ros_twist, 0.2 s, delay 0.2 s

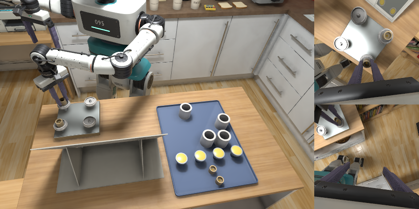R 259 -259 232, 0 0 -100, 0 -100 0, 128. L 457 -62 93, 0 1 -100, 96 -27 0, 28. Base. Camera 928 560 837, -63 -20 -75, -35 93 5

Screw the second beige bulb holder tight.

right_twist: {linear: {x: 0.000, y: 0.000, z: 0.000}, angular: {x: 0.00, y: 0.00, z: 0.00}}
right_gripper: {position: 0.128}
left_twist: {linear: {x: 0.000, y: 0.002, z: 0.000}, angular: {x: 0.00, y: 0.00, z: -1.96}}
left_gripper: {position: 0.020}
cmd_vel: {linear: {x: 0.000, y: 0.000}, angular: {z: 0.00}}
